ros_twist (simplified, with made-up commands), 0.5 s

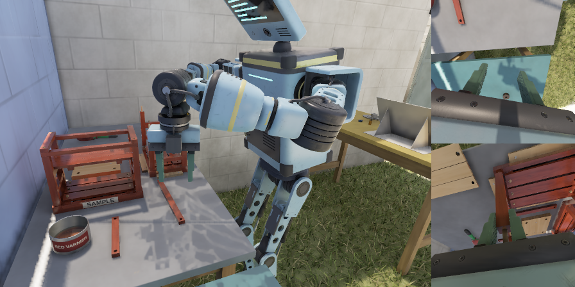R 351 -465 1034, 35 -1 -94, 2 100 0, 22. L 531 343 1105, 0 1 -100, -95 31 0, 56. Base. Camera 657 859 1402, -37 -85 -37, -92 39 4

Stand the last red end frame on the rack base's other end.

right_twist: {linear: {x: -0.001, y: -0.001, z: -0.024}, angular: {x: -0.01, y: 0.00, z: 0.00}}
right_gripper: {position: 0.000}
left_twist: {linear: {x: 0.000, y: 0.000, z: 0.000}, angular: {x: 0.00, y: 0.00, z: 0.00}}
left_gripper: {position: 0.056}
cmd_vel: {linear: {x: 0.000, y: 0.000}, angular: {z: 0.000}}
